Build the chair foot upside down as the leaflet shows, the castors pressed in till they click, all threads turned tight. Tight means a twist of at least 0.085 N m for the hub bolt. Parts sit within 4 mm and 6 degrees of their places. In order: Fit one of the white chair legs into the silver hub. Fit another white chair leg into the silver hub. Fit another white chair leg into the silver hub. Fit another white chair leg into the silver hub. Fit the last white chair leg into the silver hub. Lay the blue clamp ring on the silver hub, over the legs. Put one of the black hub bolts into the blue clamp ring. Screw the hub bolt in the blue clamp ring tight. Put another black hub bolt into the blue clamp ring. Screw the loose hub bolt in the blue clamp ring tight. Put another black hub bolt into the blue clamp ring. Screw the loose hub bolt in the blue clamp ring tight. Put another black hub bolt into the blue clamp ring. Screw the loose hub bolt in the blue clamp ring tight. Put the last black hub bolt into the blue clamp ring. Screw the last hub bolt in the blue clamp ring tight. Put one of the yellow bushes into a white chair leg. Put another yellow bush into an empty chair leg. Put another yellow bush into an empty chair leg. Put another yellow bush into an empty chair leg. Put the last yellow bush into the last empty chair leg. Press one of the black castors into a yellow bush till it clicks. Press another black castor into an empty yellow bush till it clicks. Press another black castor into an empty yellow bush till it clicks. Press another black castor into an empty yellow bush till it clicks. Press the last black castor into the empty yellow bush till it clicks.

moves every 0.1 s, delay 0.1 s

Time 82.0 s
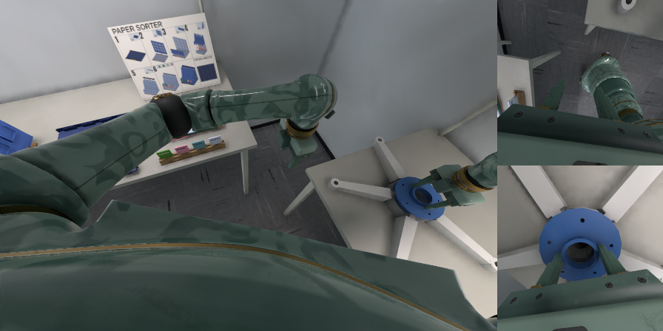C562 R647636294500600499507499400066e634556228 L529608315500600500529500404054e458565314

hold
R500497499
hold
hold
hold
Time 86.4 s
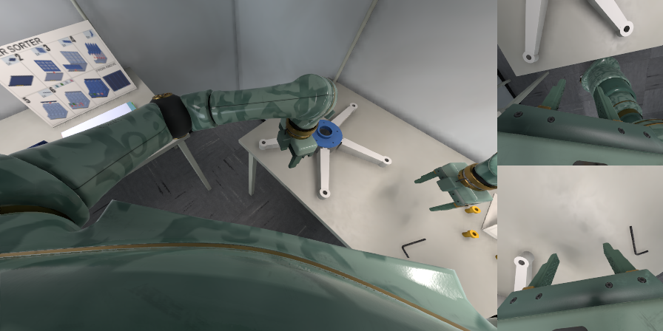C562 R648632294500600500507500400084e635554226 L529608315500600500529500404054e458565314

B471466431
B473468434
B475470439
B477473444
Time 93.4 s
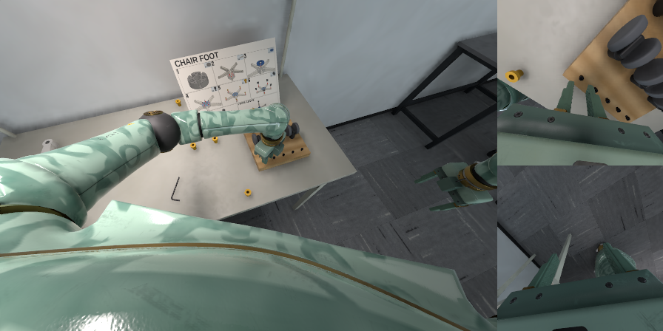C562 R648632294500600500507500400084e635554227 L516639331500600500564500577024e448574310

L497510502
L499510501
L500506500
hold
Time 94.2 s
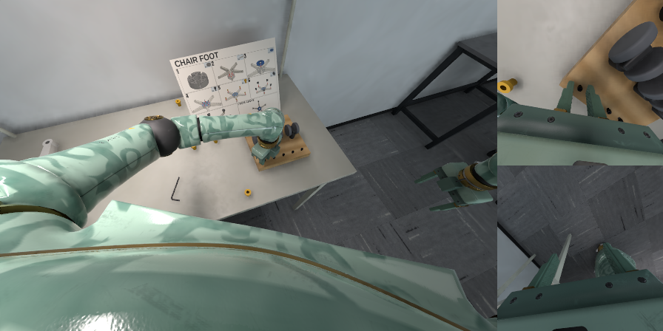C562 R648632294500600500507500400084e635554227 L515644332500600500565500576023e447576309

hold
hold
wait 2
R489500506500493500460 L500489499
R477500513500484500460 L498480497
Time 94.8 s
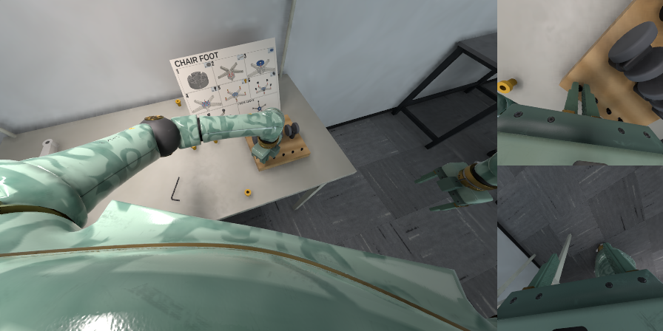C562 R647632295500600500510500401069e635554227 L515643332500600500565500576008e447576310

R463500521500474500460 L491478490
R453501527500468500481 L483484482
R447501530500464500500 L477493474
R446501531500463500500 L474500471e471507495
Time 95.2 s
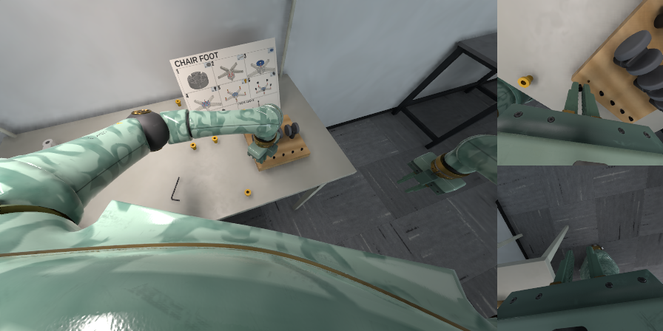C562 R628633305500600500551500414024e632561235 L509636325501600501565499576008e438574311

R446501531500463500500 L478504475
R447502531500463500500 L485504483
R446501532501462501500 L492503490
R446501532501462500500
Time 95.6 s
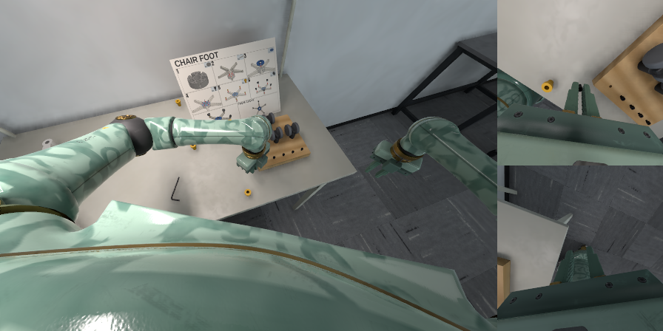C562 R609633316500600500585499448024e626568245 L503637318500600501565499576008e432576309

R446501531500463500500
R445501531500463500500
R445501531500463500500
R446501531501463500500
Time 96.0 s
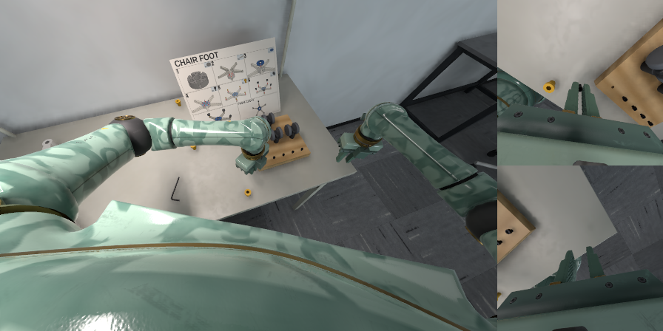C562 R583634331500600499600500507024e610575265 L502637317500600500565500576008e431576309

R446501531501463500500
R447501531501463500500
R449501530500464500500
R454501527501468500500
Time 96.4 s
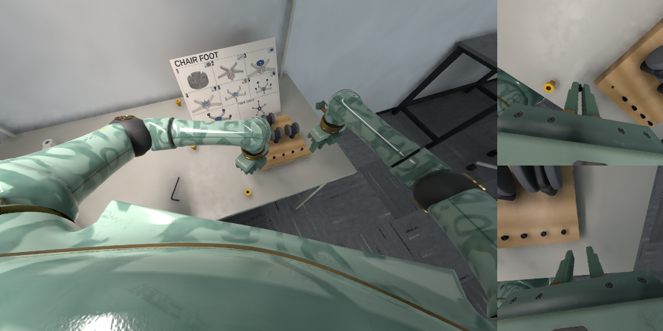C562 R563635342500600499586500552024e597577276 L502637317500600500565500576008e431576309

R464500520501476500500
R476500514501484500500
R489500507501492500500
hold
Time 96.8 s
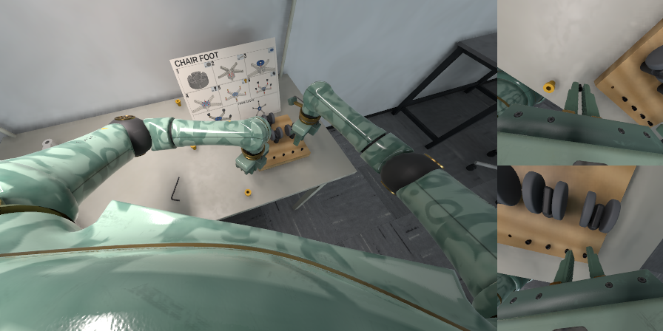C562 R549635350501600500565500576024e582575285 L502637317500600500565500576008e431576309

hold
R500500499500500501500
hold
hold
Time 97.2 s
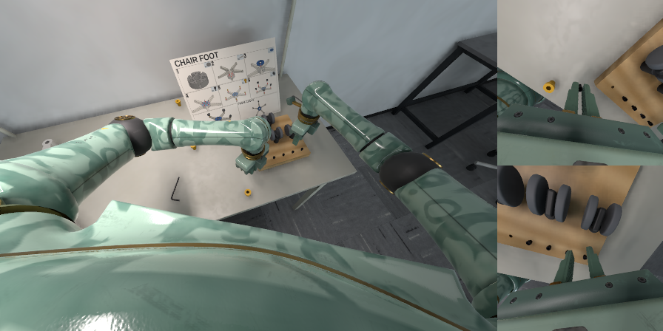C562 R549635350500600500564500577024e581574286 L502637317500600500565500576008e431576309

hold
hold
R501500499
R502500499
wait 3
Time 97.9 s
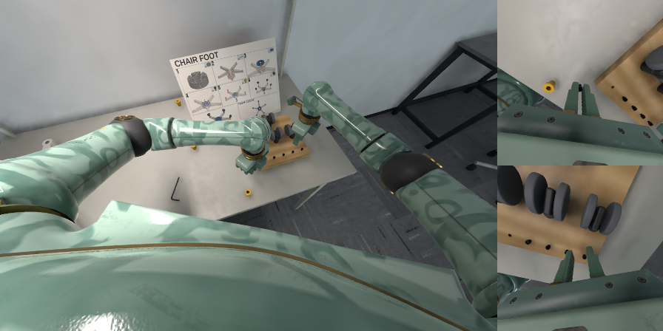C562 R549635350500600500564500577024e582575285 L502637317500600500565500576008e431576309

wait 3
R506504495
R512508491
R514510491
R511509493
R507509495
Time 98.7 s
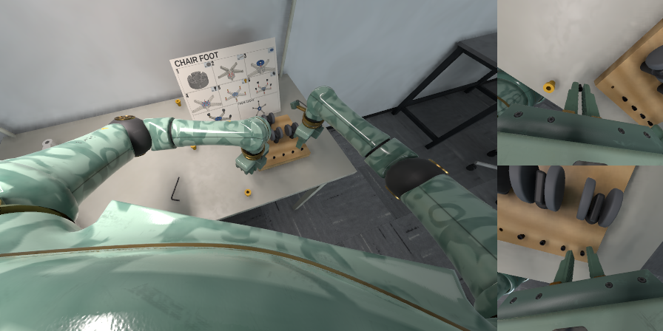C562 R554639347500600500564500577024e585577282 L502637317500600500565500576008e431576309

R505509496
R502510498
R500509499
R499505500
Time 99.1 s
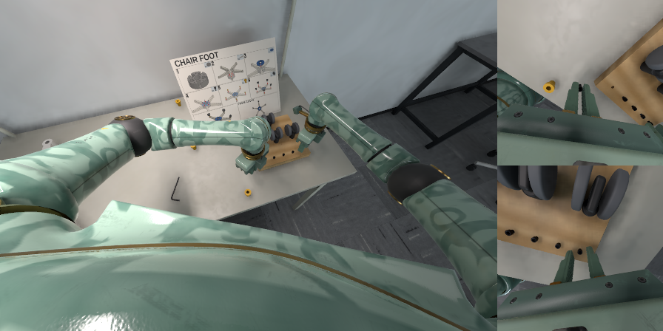C562 R555643346500600500564500577024e585578281 L502637317500600500565500576008e431576309

hold
hold
R500500499500500499476
hold
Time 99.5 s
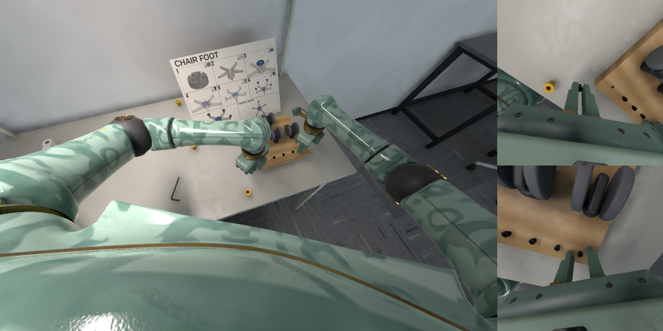C562 R556644346500600500564500577019e585578281 L502637317500600500565500576008e431576309

R500499500
hold
hold
hold
R500488499500499500500 L500494500
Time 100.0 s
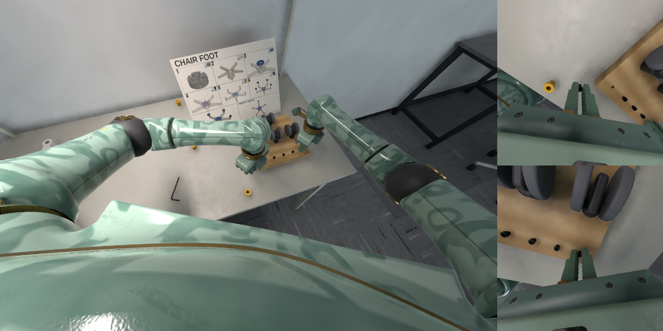C562 R556644346501600500564500577008e585578281 L502637317500600500565500576008e431576309

R500477499500496500500 L500488500
R499473500500486500500 L500487499
R497477500500474500500 L500490499
R497481500500463500500 L499494500
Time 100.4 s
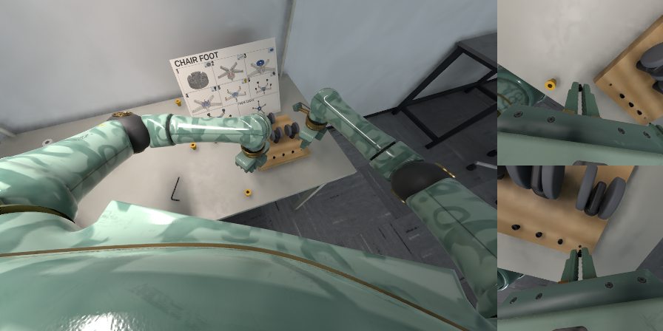C562 R555635346501600500552499585008e588575282 L502633317500600501565500576008e431573310

R497485499499456500500
R497488499499451500500
R496490500500449500500
R496492500500449500500
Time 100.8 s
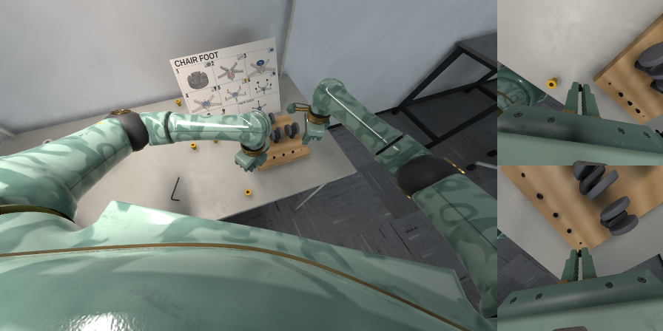C562 R554629346501600500490500600008e589573283 L502632317500600500565500576008e430573310

R496492500500449500500
R496492500499448500500
R496492500500448500500
R496492500500448500500
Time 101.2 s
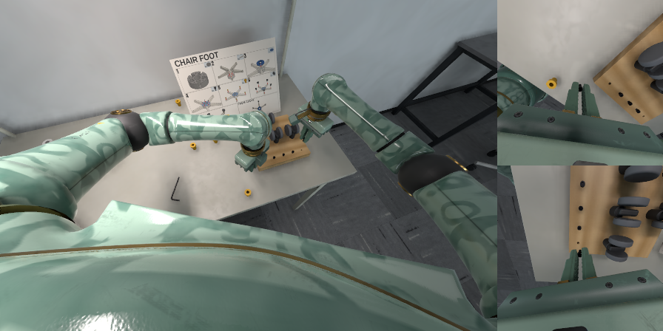C562 R553626346500600500432500573008e589572284 L502632317500600500565500576008e430573310

R497492500500448500500
R496492500500448501500
R496493499500450501500
R497493499500451500500
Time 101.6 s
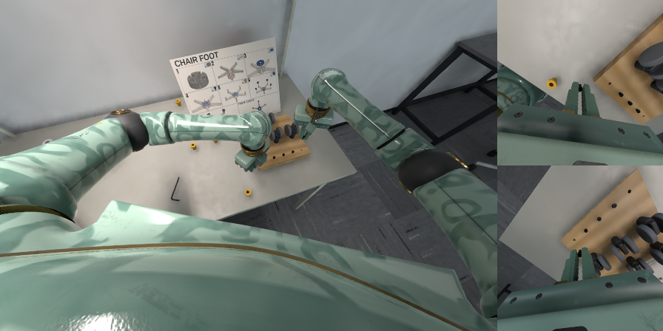C562 R551623346500600500400500497008e589571285 L502632317500600500565500576008e431573310

R497493500500456500500
R497494500500466500500
R498496500500476500500
R499498500500488500500
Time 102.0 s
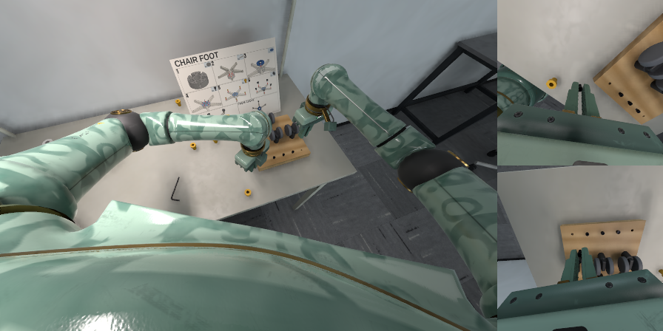C562 R550621346500600500415500447008e588571285 L502632317500600500565500576008e431573310

R500499499500496500500
hold
hold
hold
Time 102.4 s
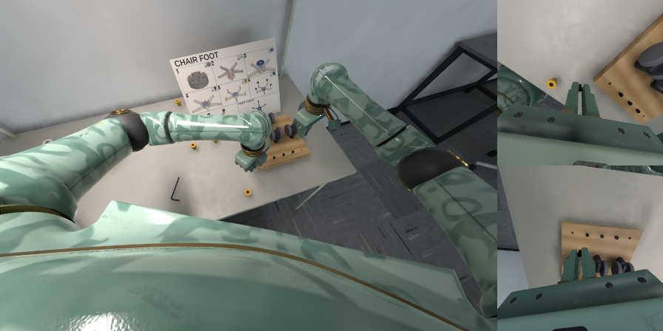C562 R550620346500600500422500438008e588571285 L502632317500600500565500576008e430573310

B501503504
B501509513
B502516523
B503523532
B503529541
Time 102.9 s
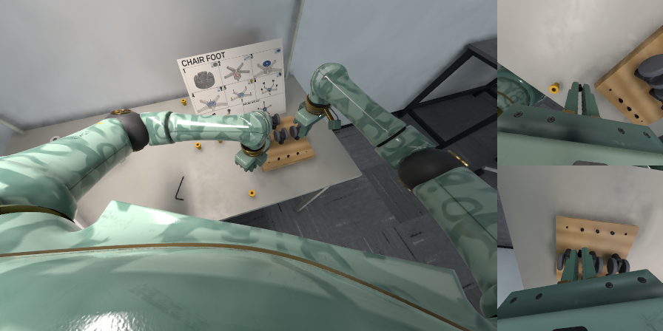C562 R549620346500600500422500438008e585571287 L502632318500600500565500576008e427573310

B503534549
R499499500 B503540557
B504546564
B504550570
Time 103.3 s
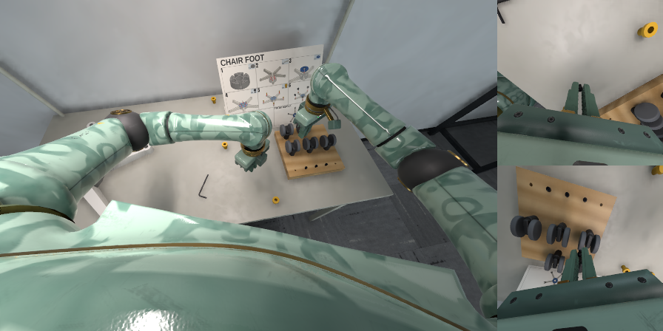C562 R549620346500600500422500438008e583571289 L502632318500600500565500576008e425573310

B504553575
B504556579
L500499498 B504558582
B503559583
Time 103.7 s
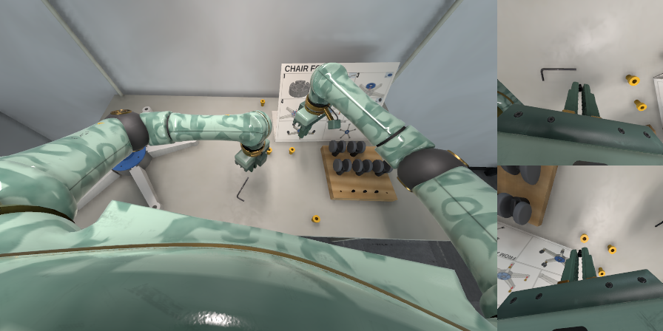C562 R549620346500600500422500438008e587571285 L502632317500600500565500576008e430573310

B503560585
B504559583
B504559583
B504556579
